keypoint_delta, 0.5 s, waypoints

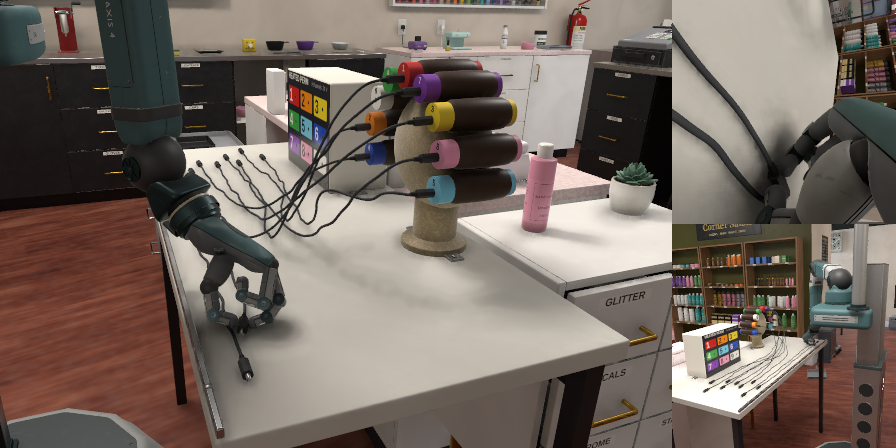R -104 367 590, 4 83 -55, 100 0 7, 6, tips 18 30 108, 18 58 111, 7 44 63. Camera 370, 1 36 93, 100 -2 0

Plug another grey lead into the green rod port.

R499496501489501499511501500t499494498i499510497m500499510
